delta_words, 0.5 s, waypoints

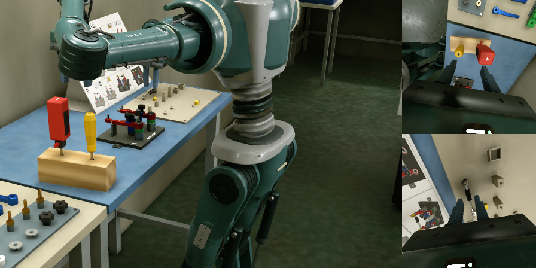R -157 689 2085, 0 100 0, 93 0 -37, 26. L -292 460 1407, 0 100 0, -93 0 37, 56. Base. Camera 734, 2 39 92, 100 -4 0

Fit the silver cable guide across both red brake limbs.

R down 21 near 1 L right 0 B500500500
